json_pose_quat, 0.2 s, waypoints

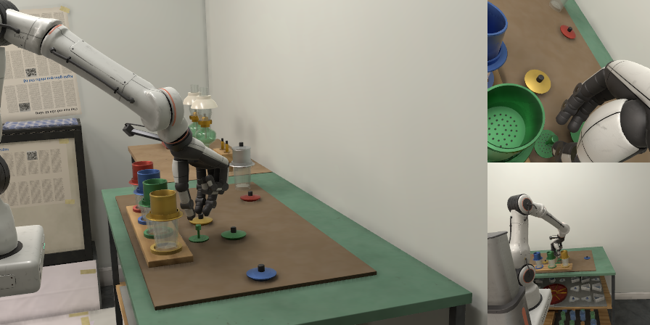R 565 -88 867, -1 -1 -100, 77 64 -1, 24, tips 21 44 177, 34 89 178, 9 89 178, -14 57 93, -30 55 85. Base. Camera 307 -1441 1270, 26 94 -21, 96 -28 -3
{"arm": {"position": [0.565, -0.088, 0.867], "rotation": [0.004, -0.422, -0.907, 0.006], "gripper": 0.024, "thumb": [0.021, 0.044, 0.177], "index": [0.034, 0.089, 0.178], "middle": [0.009, 0.089, 0.178], "ring": [-0.014, 0.057, 0.093], "little": [-0.030, 0.055, 0.085]}, "base": [0.000, 0.000, 0.000]}

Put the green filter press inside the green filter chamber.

{"arm": {"position": [0.565, -0.088, 0.858], "rotation": [0.000, -0.420, -0.907, 0.002], "gripper": 0.023, "little": [-0.030, 0.056, 0.084]}}
